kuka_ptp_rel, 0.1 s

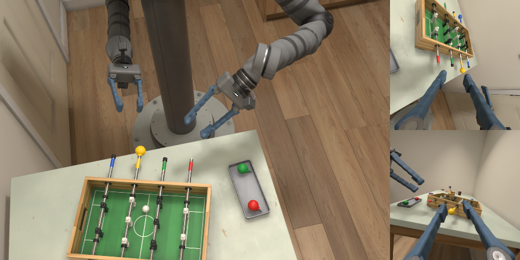R joints -33 -5 -17 129 -106 6 -111, 433 -67 122, 96 26 13, 20 -91 35, 42. L joints 20 45 -20 123 -128 71 14, 517 135 150, 45 -71 -54, -31 -69 66, 46. Camera 1111 201 1143, -50 -6 -86, -3 100 -5

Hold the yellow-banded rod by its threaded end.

R: PTP_REL {A1 1.49, A2 1.61, A3 -3.04, A4 -1.71, A5 2.19, A6 -6.89, A7 7.55}
L: PTP_REL {A1 3.34, A2 -1.54, A3 -2.48, A4 -1.98, A5 -0.76, A6 2.58, A7 0.87}
